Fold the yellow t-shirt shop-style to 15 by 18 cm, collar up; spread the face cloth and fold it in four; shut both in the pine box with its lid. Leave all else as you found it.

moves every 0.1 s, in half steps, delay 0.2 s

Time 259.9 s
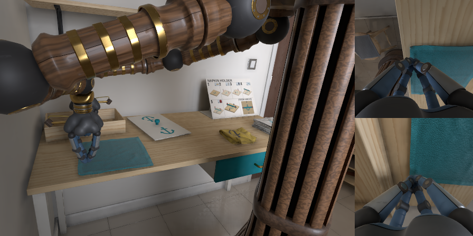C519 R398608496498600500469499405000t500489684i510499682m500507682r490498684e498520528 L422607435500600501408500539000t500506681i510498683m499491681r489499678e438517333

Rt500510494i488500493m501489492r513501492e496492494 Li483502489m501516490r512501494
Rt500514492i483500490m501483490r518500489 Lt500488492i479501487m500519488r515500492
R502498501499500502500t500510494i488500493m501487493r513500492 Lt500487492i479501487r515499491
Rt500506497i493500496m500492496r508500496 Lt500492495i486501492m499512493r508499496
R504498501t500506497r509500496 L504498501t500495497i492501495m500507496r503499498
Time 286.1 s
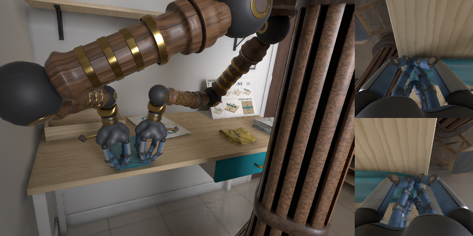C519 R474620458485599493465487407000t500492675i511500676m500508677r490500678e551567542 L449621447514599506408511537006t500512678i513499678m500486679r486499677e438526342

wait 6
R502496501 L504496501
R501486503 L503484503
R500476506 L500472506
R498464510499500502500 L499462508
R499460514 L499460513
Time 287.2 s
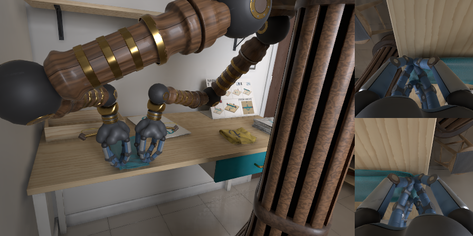C519 R474618459485599493464488407000t500491675i511500676m500508677r490499678e551567542 L449618448514599506408511537005t500512678i513499678m499486679r486499677e438525342

R498464516 L498462516
R497474512t500497504i500500502m500499502r504501501 L497474514
hold
Rt500499503i498500501m500497501
R503498499t500503501i494500500 L503498499
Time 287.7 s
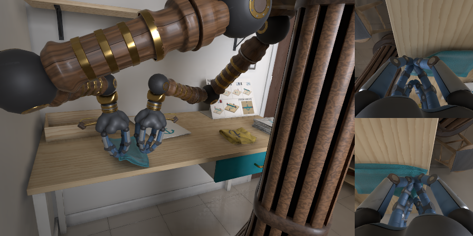C519 R472610462484598492465487407001t500489677i513500678m500509679r489499681e549564544 L447610451514599506408511537005t500512678i513499678m499486679r486499677e435521344

Rt500501500i498501499m499500499r502500497
R505498504t500494499i504501498m499507498r494500497
R505498509t500488500i510500498m500515500r489500498 L504502500
R508496514t500485501i515500499m500518500r485500498 L503506497499500502500
R510492519501500498500t500483500i518500500m500518500r482500499 L505508493
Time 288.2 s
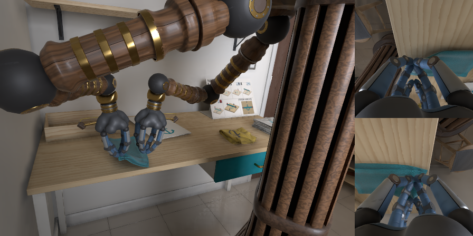C519 R473609462484598492465487407008t500486678i515500679m500513679r486500680e549564545 L447610451514599506408511537005t500512678i513499678m499486679r486499677e435521344

R512490524501500496500t500483500i519500501m500518500r481500500 L506510491499500504500
R512490529501500496500t500482500i519500501m500518500r481500501 L504510491
R511492532501500496500t500482500i519500501m500519500r481500501 L504512491499500504500
R509494532t500482500i518500500m500519500r481500500 L504512491
R507494531503500497500t500483500i518500500m500519500r481500500 L504512491
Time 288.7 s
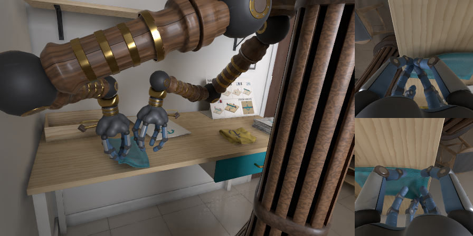C519 R475607468486599493464489407063t500458679i541500679m500540679r459500679e552563548 L448612448512599505408509537005t500512678i513499678m499486679r486499677e436522343

R505494532t500486500i516500500m500516500r484500500 L504510491
R502494533501500498500 L503510493
R500496534501500496500 L503510493
R500496532 L503510493
R500496528501500498500 L502508494
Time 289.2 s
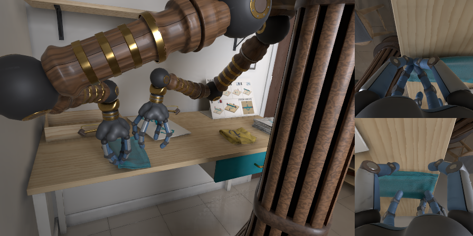C519 R476606477489599495464491407108t500436679i564500679m500564679r436500679e555561552 L448616446511599505408509537005t500512678i513499678m499486679r486499677e437523341

R500498522 L503504497
R499498513 L503502497
R500498506
hold
hold
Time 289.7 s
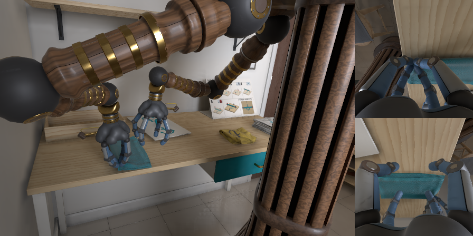C519 R475606483490599495464492407109t500436679i565500679m500565679r435500679e556559555 L448618445511599505408509537005t500512678i513499678m499486679r486499677e438524340

hold
hold
R504500501
L504498501
R504500501
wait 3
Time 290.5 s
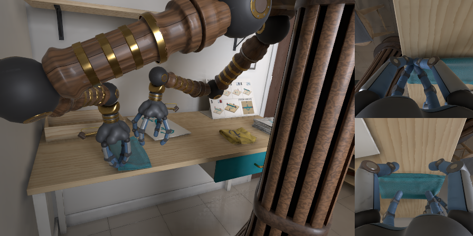C519 R475606483490599495464492407109t500436679i565500679m500565679r435500679e556559555 L449618445511599505408509537005t500512678i513499678m499486679r486499677e438524340

Lt500480486i470501477m501532476r528501480
Lt500494494i488501490m501513489r511501492
Lt500508500i506501499m501495498r494501500
Lt500512501i510501501m501490500r490501502
Lt500512502i511500502m501488502r489500503
Lt500507501r493500502
Lt500501500i503500500m500497501r498500501
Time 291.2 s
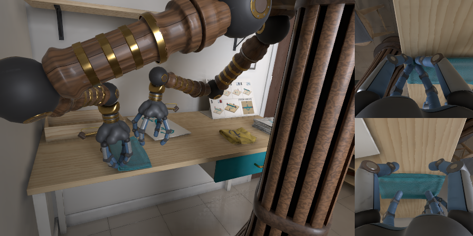C519 R475606483490599495464492407109t500436679i565500679m500565679r435500679e556559555 L449618445511599505408509537021t500521678i520500678m500481677r480500678e438524340

hold
Li499500500m500501500
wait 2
L502496501t500504500i504500500m500496500r496500500
R501498503 L502494501t500510500i510500500m500490500r490500500
L502490501t500515500i515500500m500485500r485500500
R500498504 L500486500t500517500i518500500m500482500r482500500
R500498506 L499480502t500517500i519500500m500482500r481500500
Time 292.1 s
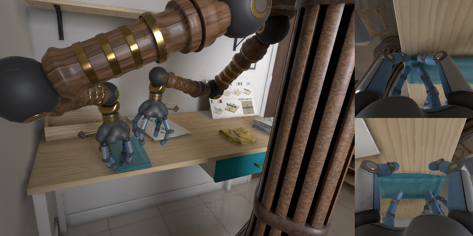C519 R475606484490599495464492407109t500436679i565500679m500565679r435500679e556559555 L449617445511599505408509537036t500529679i527500679m500472678r473500679e438523340

R500498506 L499476502499498502500t500517500i519500500m500481500r481500500
R500498506501500498500 L499476502t500517500i519500500m500481500r481500500
R499498508 L498478506t500514500i515500500m500484500r484500500
R497500507 L493480508t500509500i510500500r490500500
R498500506501502498500 L489482511499502502500
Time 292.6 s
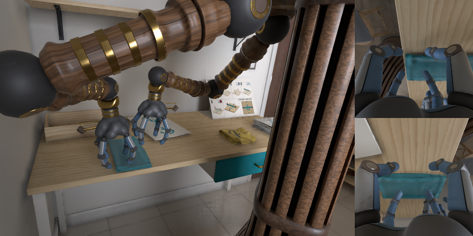C519 R474606485491599496464493407109t500436679i565500679m500565679r435500679e556558556 L448612445510599505407508536091t500556679i555500679m500445679r445500679e437521340

R500500504 L487484516499502504500
R500500506 L483484521
R500500506501502498500 L482486525499500504500
R500500504 L481488527499502504500
R499500504 L481490527499502504500
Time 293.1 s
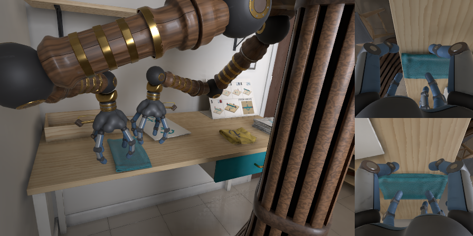C519 R473606487492600496463494407109t500436679i565500679m500565679r435500679e555558556 L444608449509599504407507537109t500565679i565500679m500436678r436500679e434518343

R499500504501500498500 L481492527
L483496526499500502500
R501500503 L486498525
L486498525501500503500
R501500503 L486498525
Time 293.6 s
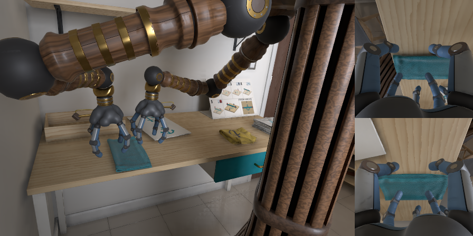C519 R472606488494600497462495408109t500436679i565500679m500565679r435500679e554557556 L438606456507600503408505538109t500565679i565500679m500435678r435500679e431517352

L486500525
R501500503 L488500525
L488500525
R502500501 L488500525
R502500501 L491500524
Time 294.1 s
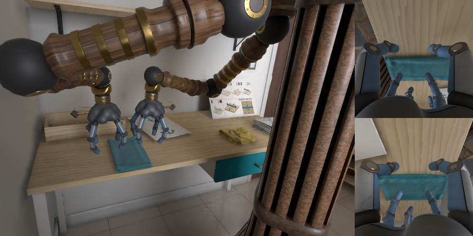C519 R472607488494600497462495408109t500436679i565500679m500565679r435500679e554557556 L433606463506600503408505538109t500565679i565500679m500435678r435500679e429517358

L491502518
L494502515
R503500499 L496500511
L499498508
L500498504e496492511
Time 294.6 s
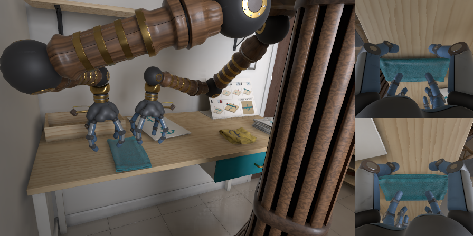C519 R472607489494600497462495408109t500436679i565500679m500565679r435500679e554557556 L430607469506600503408505538109t500565679i565500679m500435678r435500679e428517364

L501500503e496494509
Le500500506
hold
hold
R502502501 L503502499
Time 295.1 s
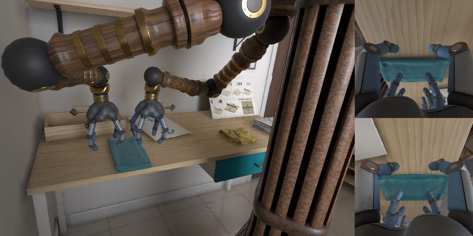C519 R472607488494600497462495408109t500436679i565500679m500565679r435500679e554557556 L429607470506600503408504538109t500565679i565500679m500435678r435500679e428516366

R500506500 L503506499
R501514498 L503512499
R501520496 L503518497
R503522497 L503522497
R503522499 L503522497
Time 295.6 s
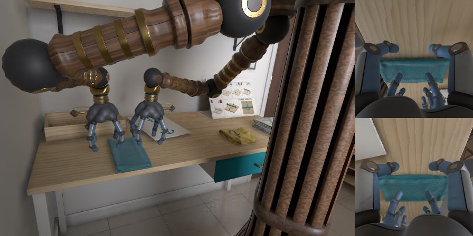C519 R472609488494600497462495408109t500436679i565500679m500565679r435500679e555558556 L429609470506600503408504538109t500565679i565500679m500435678r435500679e428517365

R503522499502500501500 L503522497
R501522498 L503522497
R501522498 L503522497
R501522498 L503520497
R503516499 L501514496498498499500
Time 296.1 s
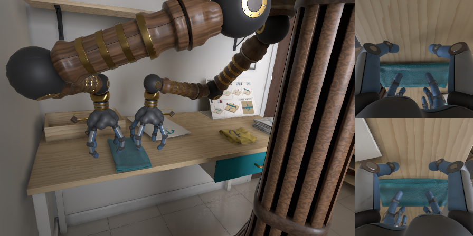C519 R471615488494600498462495407109t500436679i565500679m500565679r435500679e556560554 L430616469506600503408504538109t500565679i565500679m500435678r435500679e429521365

R503508499 L501508498
R503502499 L502502501500500500500
hold
hold
hold
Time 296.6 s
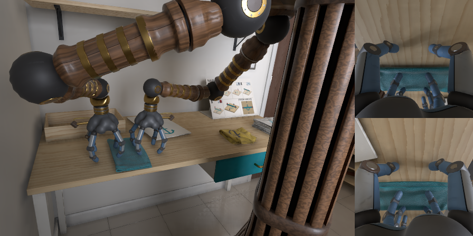C519 R471619487494600498462495407109t500436679i565500679m500565679r435500679e557561553 L429619469507600502407505537109t500565679i565500679m500435678r435500679e430523366

R503500499 L503500499
R500502500 L503504499
R500502500 L504504501
R503502499 L504504501
L503504499
R502502501 L503502499
hold
